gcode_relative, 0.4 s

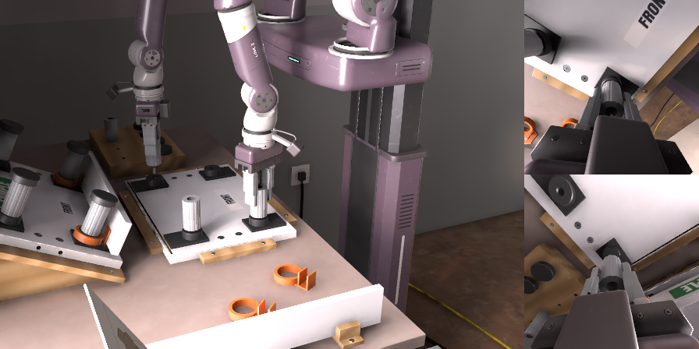R 421 -131 118, -1 0 -100, 43 90 0, 35. L 272 157 86, 0 -1 -100, -93 -38 0, 35. Base. Camera 772 1274 671, -38 -83 -40, -91 41 1

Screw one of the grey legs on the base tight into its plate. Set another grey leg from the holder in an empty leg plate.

T1 G91 G1 X0.0 Y0.2 Z-19.3 A0.0 B0.0 C0.0 S25.4
T2 G91 G1 X0.1 Y0.1 Z-0.1 A0.1 B0.4 C-47.5 S24.7
